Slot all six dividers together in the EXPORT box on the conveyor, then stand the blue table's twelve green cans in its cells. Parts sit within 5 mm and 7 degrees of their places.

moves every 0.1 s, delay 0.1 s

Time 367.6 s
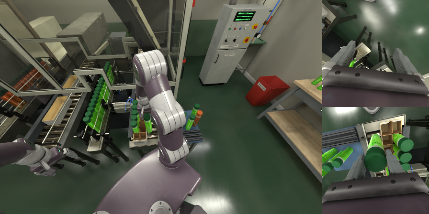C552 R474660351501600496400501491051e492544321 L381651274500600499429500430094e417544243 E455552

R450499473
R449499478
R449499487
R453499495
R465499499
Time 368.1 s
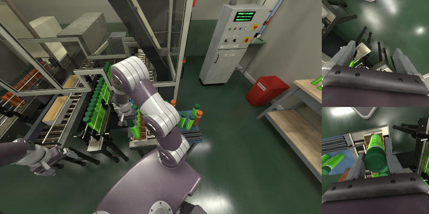C552 R448660339501600496400501491051e478547315 L381651274500600499429500430094e417544243 E455552

R478499500
R490498500
hold
hold
hold
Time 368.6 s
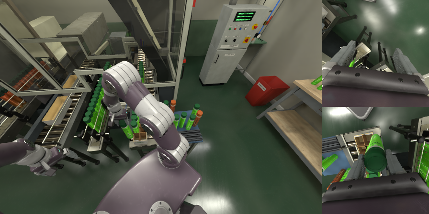C552 R437660339500600496400500491051e473550314 L381651274500600499429500430094e417544243 E455552

R502504499500501500500
R504510499
R506514499499500500500
R509515500499500500500
R515511501
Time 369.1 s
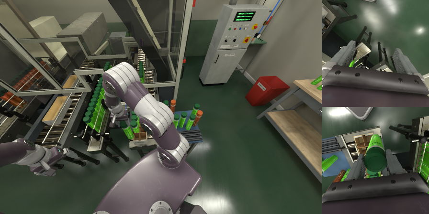C552 R438664339500600495400500492051e472551316 L381651274500600499429500430094e417544243 E455552

R521505503
R521500505
R518500505
R511502504
R507505502
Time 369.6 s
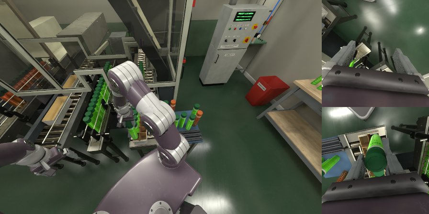C552 R446668341500600495400499492051e474552319 L381651274500600499429500430094e417544243 E455552

R504507501
R502509500
R501509499
R501507499
R501503499
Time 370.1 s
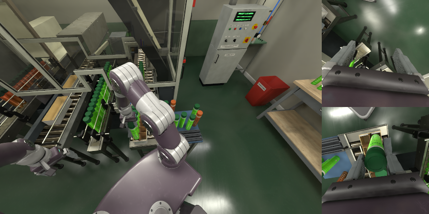C552 R448672342500600494400499492051e473555321 L381651274500600499429500430094e417544243 E455552

hold
hold
R501503499
R501509499
R500518499
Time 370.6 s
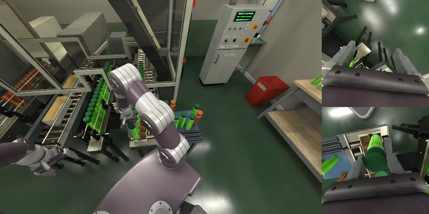C552 R448675342500600495400499492051e472556322 L381651274500600499429500430094e417544243 E455552

R499525498e485518512 Le499501501
R500528498
R501526498
R502520498
R501513499
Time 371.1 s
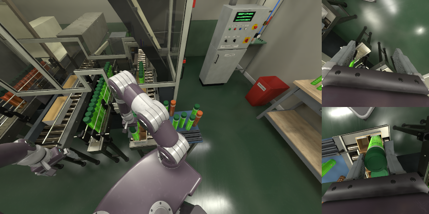C552 R448689341500600494400500491051e466566327 L381652274500600499429500430094e417544243 E455552

R501508499
R501506499
R501503499
hold
hold
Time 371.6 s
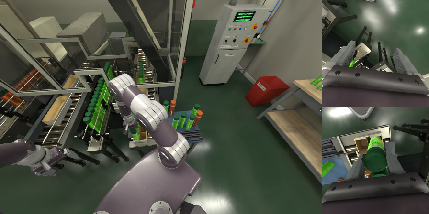C552 R447693342500600494400500492051e464570329 L381652274500600499429500430094e417544243 E455552

R501499499
R501501499500500500510
R501501499500500500508
hold
hold
R501498499
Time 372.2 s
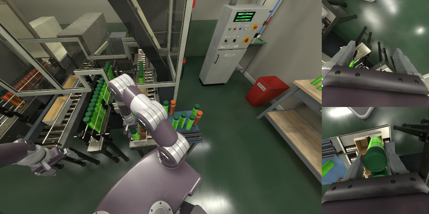C552 R447694342500600494400500492059e464571329 L381652274500600499429500430094e417544243 E455552

R501492499
R501484499
R501472500
R503465501500500500507
R512469504501501500500
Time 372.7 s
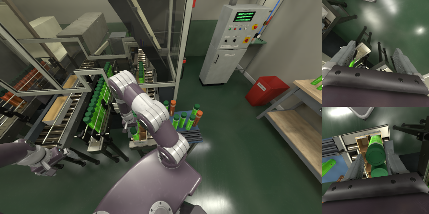C552 R448686342500600495400499492059e466565327 L381652274500600499429500430094e417544243 E455552

R523479509
R536490516501502499500
R546497522501502499500
R550501524502503499500
R551501523502503499500
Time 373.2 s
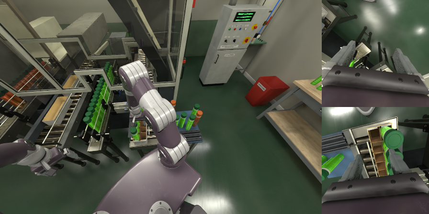C552 R461678348500600496400500494066e478557329 L381652274501600499429500430094e417544243 E455552

R551501523503502499500
R552501523503502499500
R551501523502503499500
R551501523502503499500
R551502524503503498500
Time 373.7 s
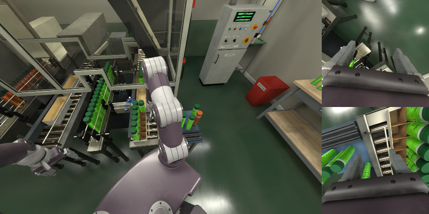C552 R490679362500600500400500499066e495556337 L381652274500600499429500430094e417544243 E455552

R551503524503503498500
R551503524503503499500
R551504524504503499500
R551505524505502499500
R551506524506502499500
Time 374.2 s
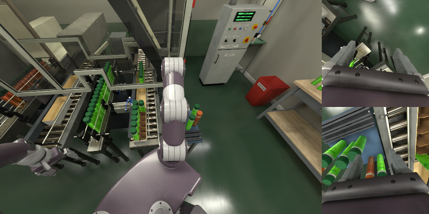C552 R516681374501600505400500504066e513559343 L381652274500600499429500430094e417544243 E455552

R551506524506503499500
R551506524506503498500
R551506524506503498500
R551507524506503499500
R551507524505503499500
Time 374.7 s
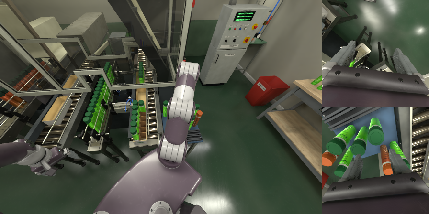C552 R542685387502599514400501508066e529566346 L380652274500600499429500430094e416544243 E455552

R551506524505503499500
R551506524506503499500
R551506524506503499500
R551507523506503499500
R550506524506502499500
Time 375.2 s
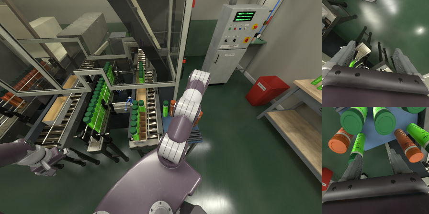C552 R568688400503598522401500513066e544577348 L380652274500600499429500430094e416544243 E455552

R547506522506502499500
R542505520505502499500
R531503515504502499500
R520502509
R509500503502501499500
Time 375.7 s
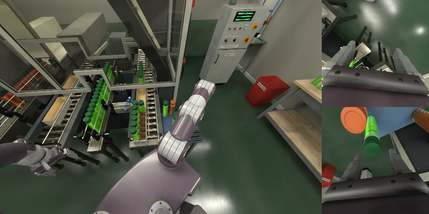C552 R588691410504596528401500516066e555592348 L380652274500600499429500430094e416544243 E455552

R503499500
hold
hold
R500503499
R500508499
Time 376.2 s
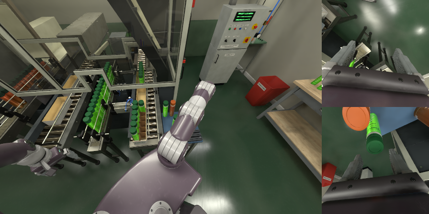C552 R590692411505595530401500517066e556594348 L380652274500600499429500430094e416544243 E455552

R500515499
R500521498
R500525498
R500524498
R499518498
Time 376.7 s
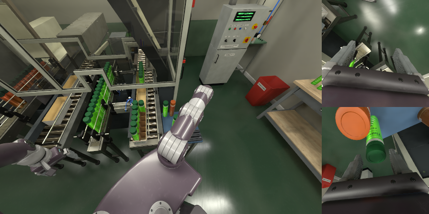C552 R590701411505595529401500517066e557602349 L380652274500600499429500430094e416544243 E455552

R499511498
hold
R500500499
hold
R500499499500500500460
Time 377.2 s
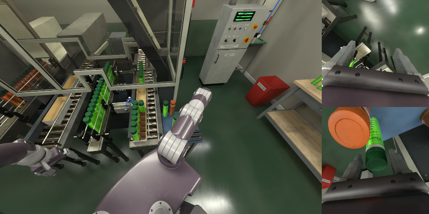C552 R590707411505595530401500517066e557607349 L380652274500600499429500430094e416544243 E455552

R500498499500500500460
R500498499500500500460
R500498498500500500490
R500498498501500500490
R500498498501500500490
R500498499500500500500
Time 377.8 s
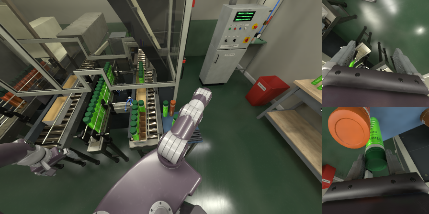C552 R590707410505595530401500517050e557607349 L380652274500600499429500430094e416544243 E455552

hold
hold
hold
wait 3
R499498498
R499497498
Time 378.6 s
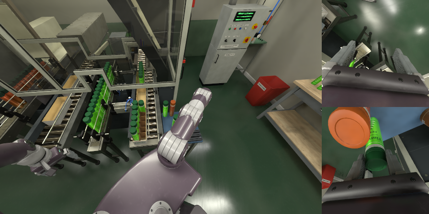C552 R590707411505595529401500517050e557607349 L380652274500600499429500430094e416544243 E455552

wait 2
R500498498
R500497498
R500492498
R500484498
R500470498
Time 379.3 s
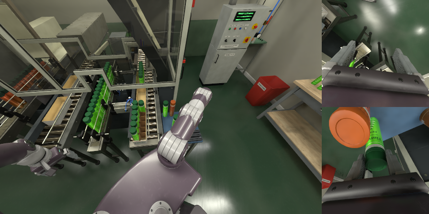C552 R590706410505595530401500517050e557605349 L380652274500600499429500430094e416544243 E455552

R500457499
R499448499500497500500
R499444498500494500500
R499443498500491500500
R496444499501488500500
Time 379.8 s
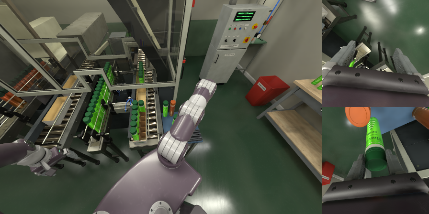C552 R590684410504595530401500513050e556588347 L380652274500600499429500430094e416544243 E455552

R486450498501486500500
R474458497500486500500
R460472496500486500500
R450484495500486500500
R444493494500487501500
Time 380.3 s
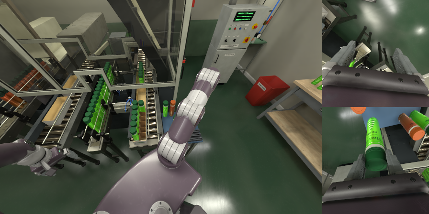C552 R580662410498595530400501490050e549571342 L380652274500600499429500430094e416544243 E455552

R443496494499488501500
R443498493499488501500
R443499493500488500500
R444498493500488500500
R443498493499488501500e475489503 Le500501500
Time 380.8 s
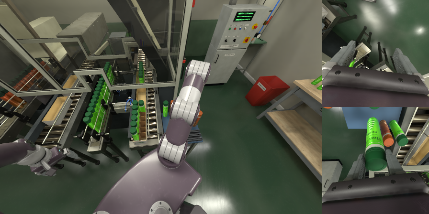C552 R551661408491595529405501469050e536561341 L380652274500600499429500430094e416544243 E455552

R443498493499487501500
R444498494500487501500
R444499493500488500500
R444498493500488500500
R444498493500488501500
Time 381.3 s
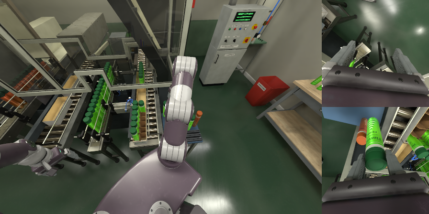C552 R522662405485595526414501449050e522558342 L380653274500600499429500430094e416545243 E455552

R444497494500488501500
R444498493500488501500
R445498493500488500500
R448499494500489500500
R453498495500490501500
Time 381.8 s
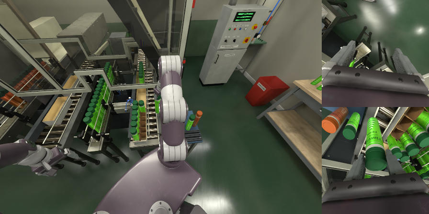C552 R493662403480596522427500432050e508557341 L381653274500600499429500430094e417545243 E455552

R466498496500492501500
R479498497500495501500
R490498497
hold
hold
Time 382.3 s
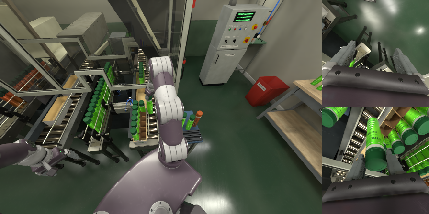C552 R477662402477595519435500424050e501558341 L381653274500600499429500430094e417545243 E455552

hold
hold
R500498499
R497498498e498504497 Le502504498
R491499497
R486502495501499499500
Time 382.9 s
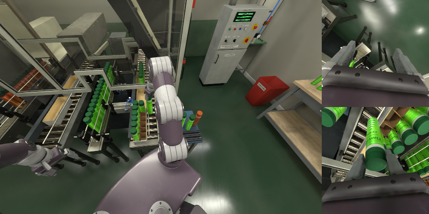C552 R477661402477595519435500424050e501558341 L381652274500600499429500430094e417545242 E455552

R482506495
R484513494
R490515495
R496513495
R497506494
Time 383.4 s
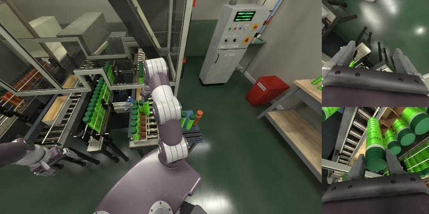C552 R469665400478596519436501423050e496561342 L381651274500600499429500430094e418544242 E455552

R495501494
R492498498
R489498501
R486499502
R485499500
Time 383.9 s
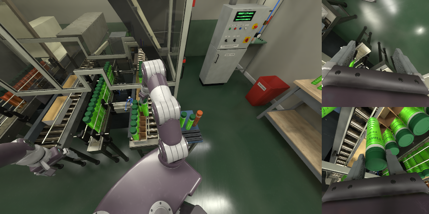C552 R465668399478596519436501423050e493562343 L381651274500600499429500430094e417544242 E455552

R484498498
R486499497
R488501497
R492504497
R497508498
